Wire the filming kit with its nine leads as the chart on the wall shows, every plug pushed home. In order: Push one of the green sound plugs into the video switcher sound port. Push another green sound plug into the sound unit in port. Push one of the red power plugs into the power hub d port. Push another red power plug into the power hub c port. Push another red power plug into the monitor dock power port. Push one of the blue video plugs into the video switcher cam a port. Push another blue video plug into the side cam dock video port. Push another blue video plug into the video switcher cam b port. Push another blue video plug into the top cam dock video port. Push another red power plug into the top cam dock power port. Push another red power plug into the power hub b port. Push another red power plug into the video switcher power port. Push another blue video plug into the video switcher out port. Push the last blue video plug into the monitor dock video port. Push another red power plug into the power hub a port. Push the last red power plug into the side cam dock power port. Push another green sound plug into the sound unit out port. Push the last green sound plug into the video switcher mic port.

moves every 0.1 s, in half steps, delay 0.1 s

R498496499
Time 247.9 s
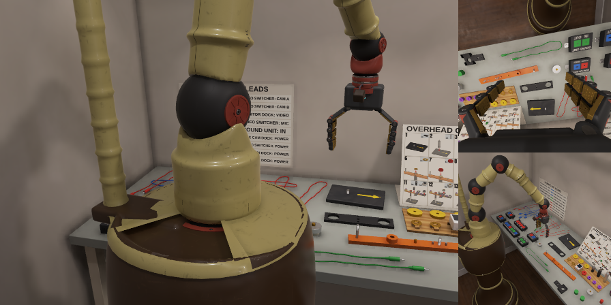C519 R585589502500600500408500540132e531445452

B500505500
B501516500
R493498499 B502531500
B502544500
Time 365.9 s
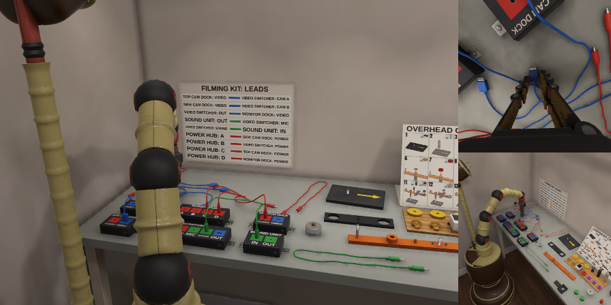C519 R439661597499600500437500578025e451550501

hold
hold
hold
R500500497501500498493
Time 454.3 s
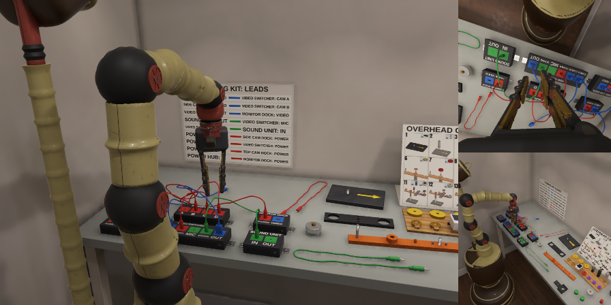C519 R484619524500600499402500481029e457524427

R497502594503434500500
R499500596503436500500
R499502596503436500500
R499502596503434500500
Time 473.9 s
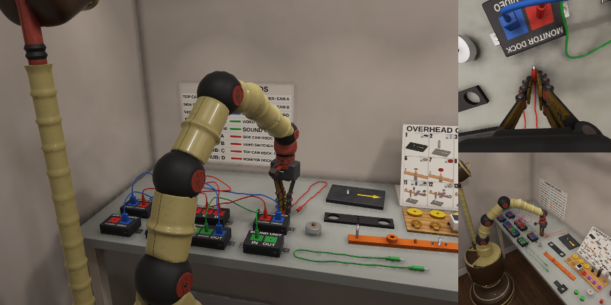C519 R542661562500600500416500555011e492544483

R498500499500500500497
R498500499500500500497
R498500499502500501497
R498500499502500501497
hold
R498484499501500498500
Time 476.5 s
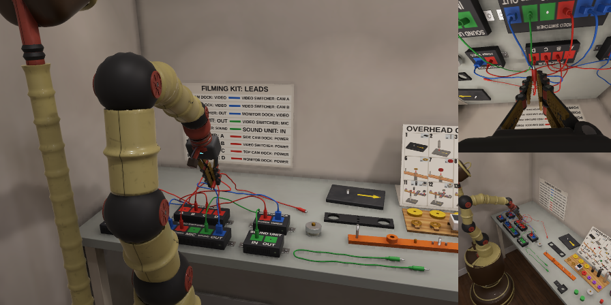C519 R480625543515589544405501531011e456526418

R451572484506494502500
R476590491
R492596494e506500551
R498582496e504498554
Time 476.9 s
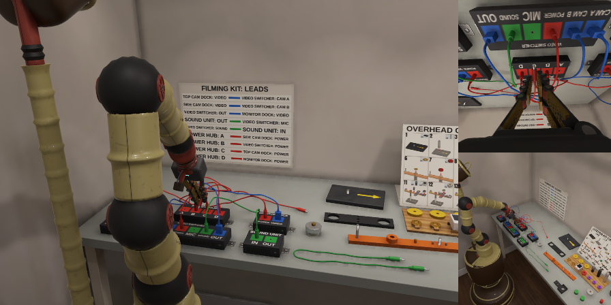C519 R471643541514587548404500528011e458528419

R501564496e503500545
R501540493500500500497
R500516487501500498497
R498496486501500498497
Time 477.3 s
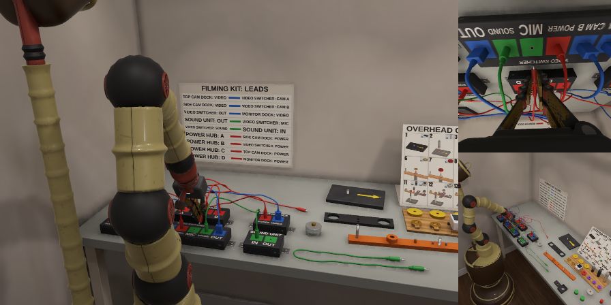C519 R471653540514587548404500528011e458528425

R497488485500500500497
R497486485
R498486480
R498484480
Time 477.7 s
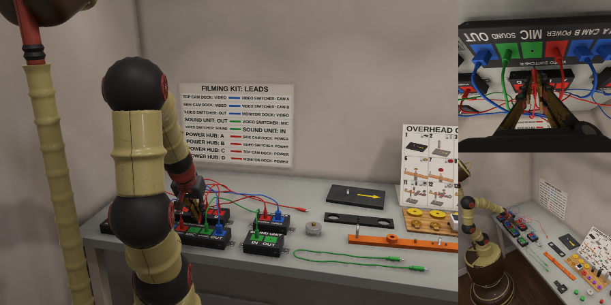C519 R470651538514586549404500528011e458528421

R497486478
R498488480
R498492480
R497488485
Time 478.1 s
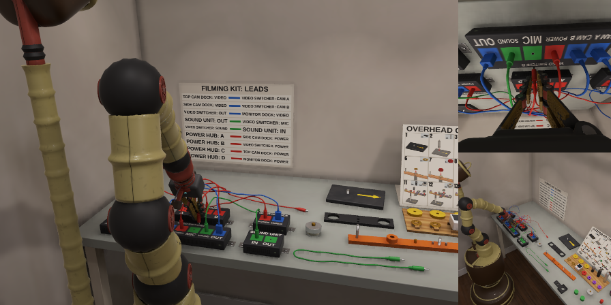C519 R469648535514586549404500528012e458529415

R499482489
R501482496
R501488498500500500490
hold
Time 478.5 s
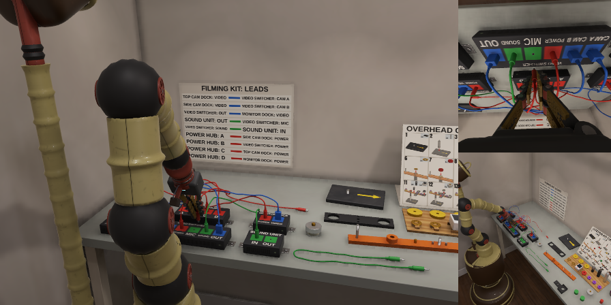C519 R469646533514587548404500528011e458529413

hold
hold
hold
hold
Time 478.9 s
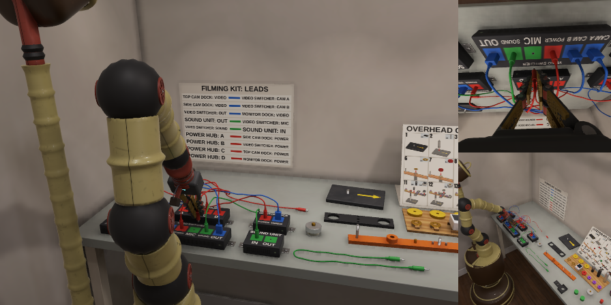C519 R469646534514586548404500528011e458529413

hold
R499464494
R499428489
R497400488
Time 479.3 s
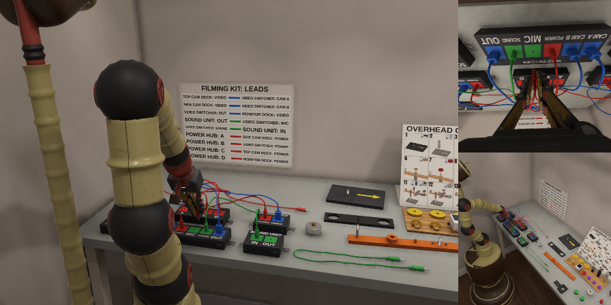C519 R469639533514586549404500528011e458529408

R493398492
R478410515
R461430543
R447460568
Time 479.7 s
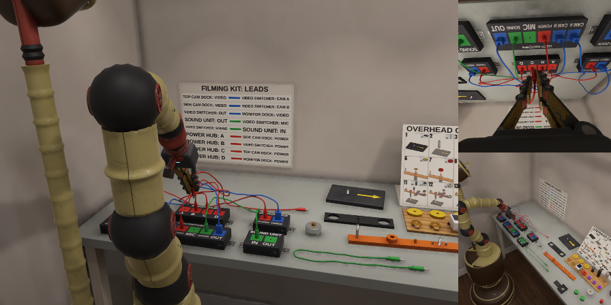C519 R464621535514586548404500528011e460528404

R441486578
R444512581
R451528576
R470554558
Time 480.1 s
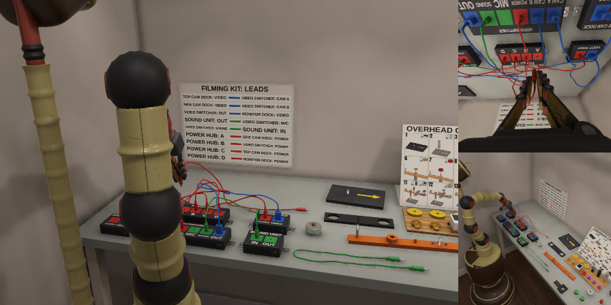C519 R452622553515587547404501529011e460525424

R489574540
R501574524503498502500
R504562514
R505554507
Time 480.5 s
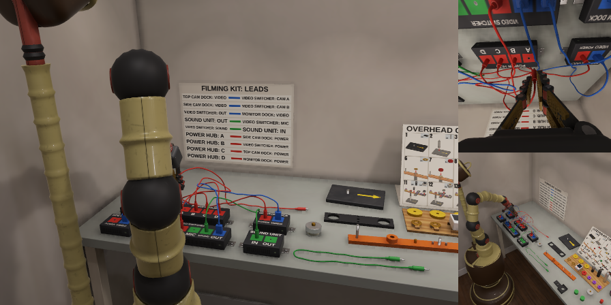C519 R451636560514587548404500528011e458526435

R506548505
R513526510
R522504515
R526492515
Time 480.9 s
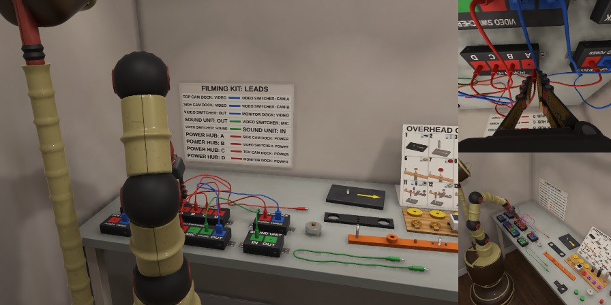C519 R453644563514586548404500528011e457528442

R523494513
R513496506
R504496501
hold
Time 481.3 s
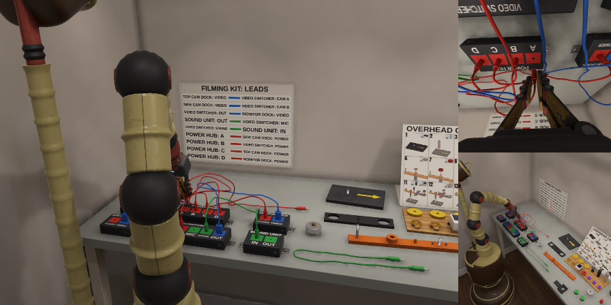C519 R456644565514586548404500528011e457528444

hold
hold
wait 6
R494502475503500500500
R491506457506502499500
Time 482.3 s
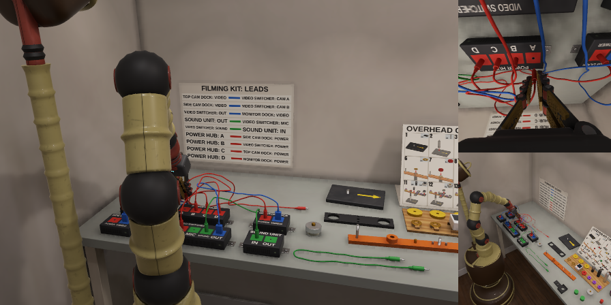C519 R456644565514586549404500528011e457528442

R491506463
R497504485
R500506500
R502506501
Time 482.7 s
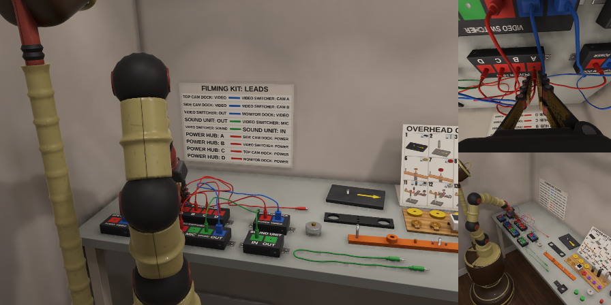C519 R455646559515585551404499529011e457528439

R501508496
R499512494
R498514496
R499518494
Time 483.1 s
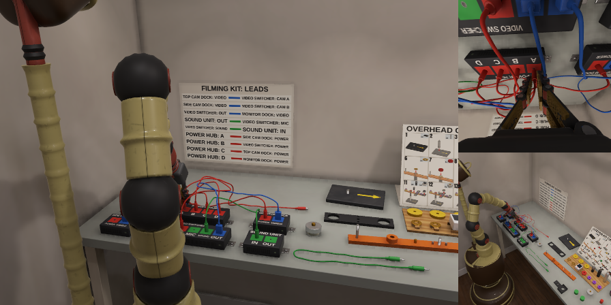C519 R455647559515585551404500529011e457529440

R499522494
R498524493
R499524492
R497518490
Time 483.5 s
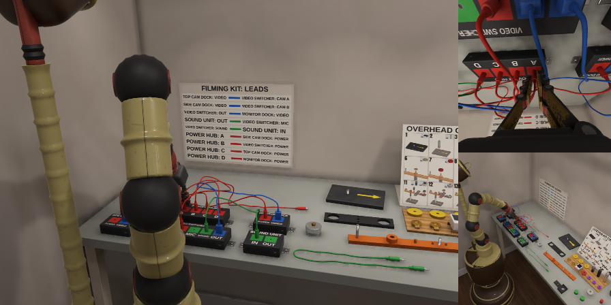C519 R455649559515584552404500529011e457529441

hold
hold
R501508493
R501498496496500502510
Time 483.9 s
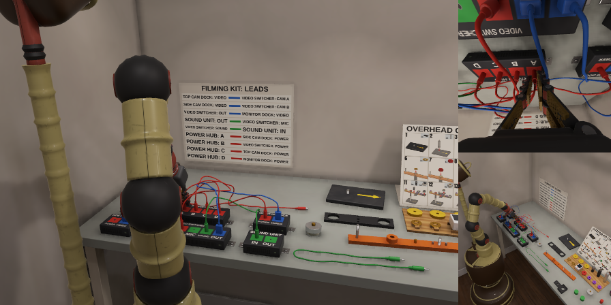C519 R455649559515584552404500529011e457529440

R501496496
R501496496
hold
hold
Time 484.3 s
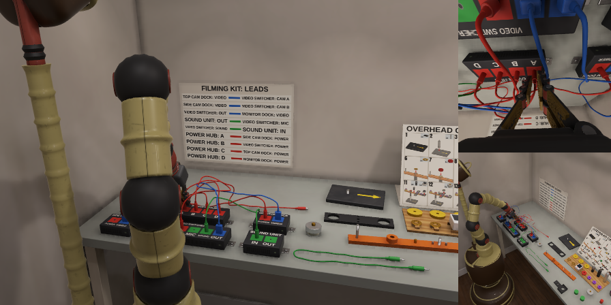C519 R455649559515585550404500529017e457529440

hold
R501494496497500500500
R497480478488500503500
R493462461478500505500
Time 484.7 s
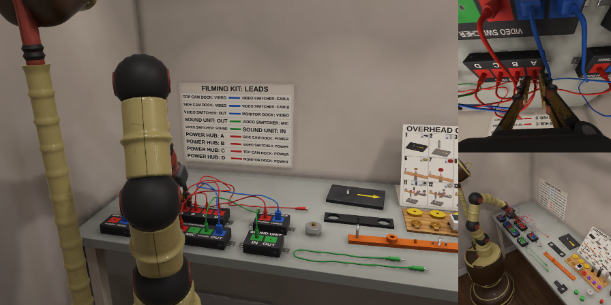C519 R455649558515586549404500529021e457528440

R493442464470500509500
R494430475466500511500
R497422485463500512500
R499420489463500512500
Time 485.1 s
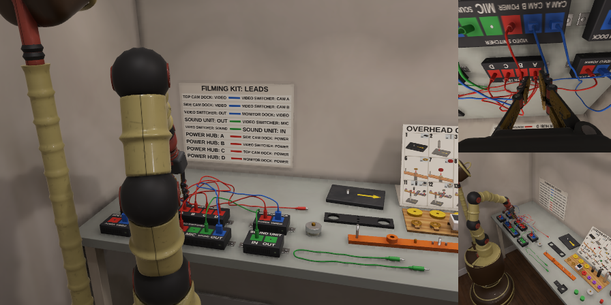C519 R453637552508595529404500529021e458525439

R506420489464496510500
R519426492465490508500
R544446499473480505500
R563468507483470502500
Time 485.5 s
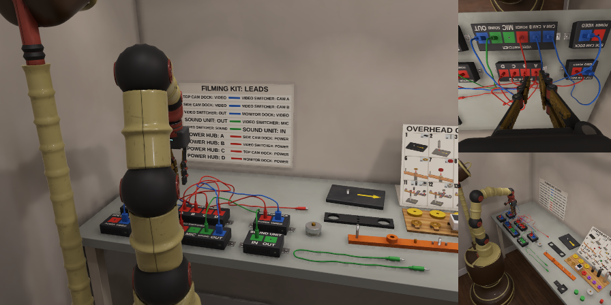C519 R455621550501600505403500523021e458525447

R577486509492466501500
R581496510497464500500
R583500512501464498500
R581502513500464497500
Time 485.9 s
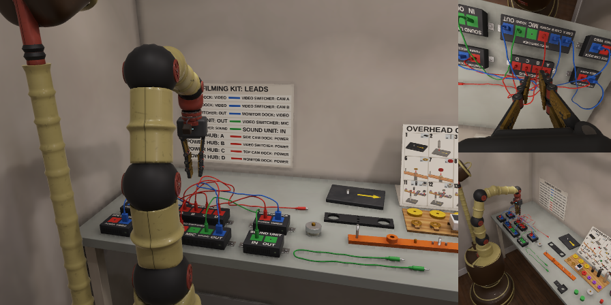C519 R471619553499600500400499498021e461525452

R581500513500462497500
R583500514501462498500
R581502513501464498500
R581500513501464498500
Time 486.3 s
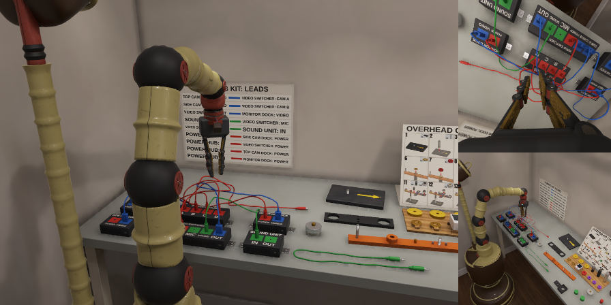C519 R486620556499600500403499474021e464526457

R581502513501464496500
R581500513502464497500
R580500512501462498500
R581500510501462498500
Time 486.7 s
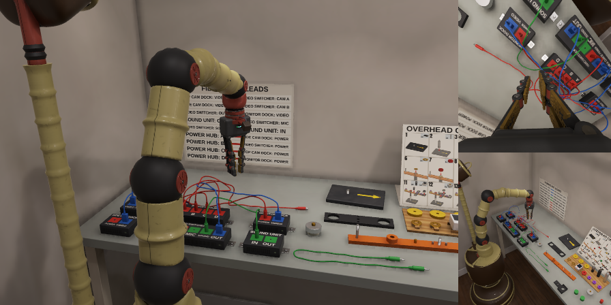C519 R503620559499600500413499450021e470528463

R583502512500464497500
R581500513500464497500
R580500512501464498500
R580502512501464498500
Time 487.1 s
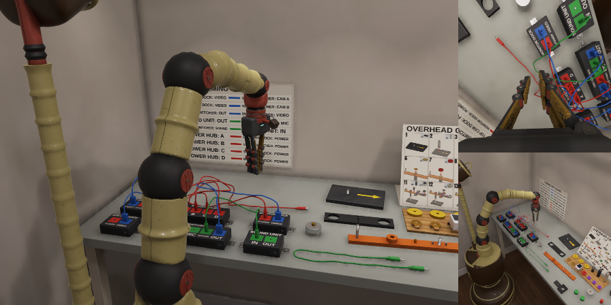C519 R522621563499600500433499426021e479532471

R581502510501462498500
R580504512501462498500
R574512510501464498500
R567524509501464498500
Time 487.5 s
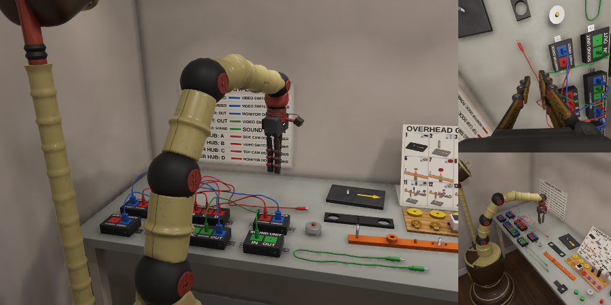C519 R539622566499600500455499411021e487537478

R555538508501464498500
R545548505501466498500
R533546503501472498500
R523536500501480498500
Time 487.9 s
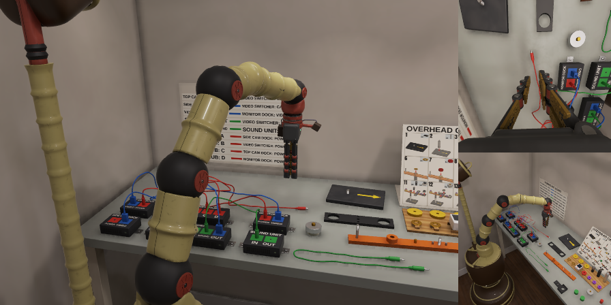C519 R549630568499600500477500403021e493541482

R510518500501488498500
hold
hold
hold
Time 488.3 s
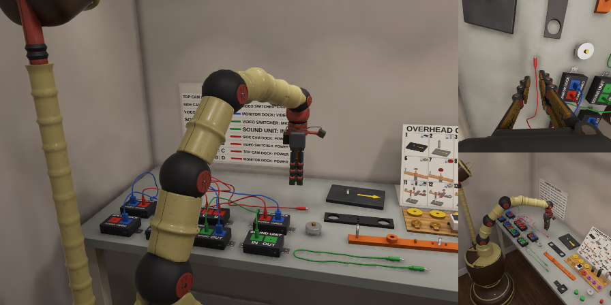C519 R552635568499600500487500401021e495543483

hold
hold
R505522494
R512548491
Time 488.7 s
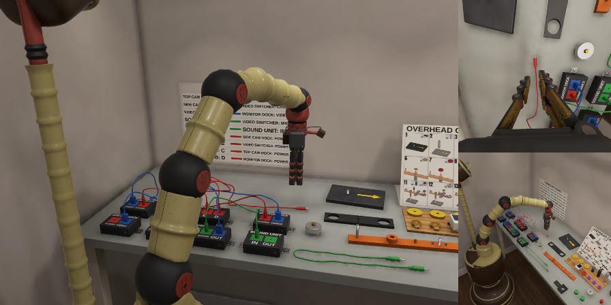C519 R552635568499600500487500401021e495543483

R511568493
R507570495
R499568494
R498558496
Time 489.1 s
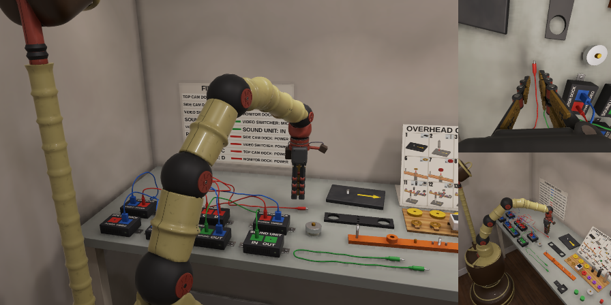C519 R554652567499600500487500401021e498547486

R500546497501500498500
R500536497
R498524499
R498514499
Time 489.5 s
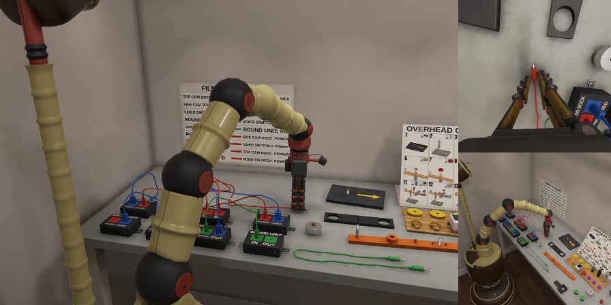C519 R554661567499600500487500401021e499549488

R498506499
hold
hold
R498504499500500500487
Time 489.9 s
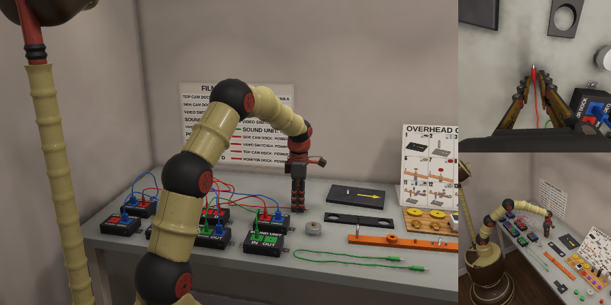C519 R554661567500600500487500401021e499549489

hold
hold
hold
hold
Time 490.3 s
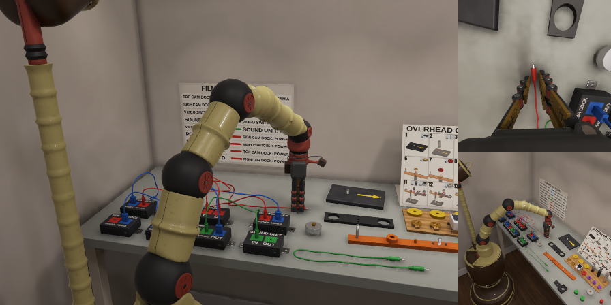C519 R554661567500600500487500401020e499549489

hold
hold
hold
hold
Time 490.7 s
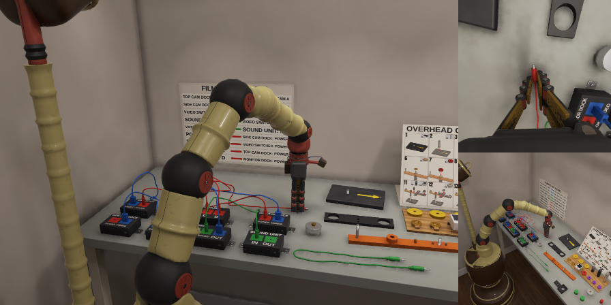C519 R554661567500600500487500401011e499549489

hold
R498472499502502501500
R497440500502504501500
R496408499501510498500
R491398495500516500500
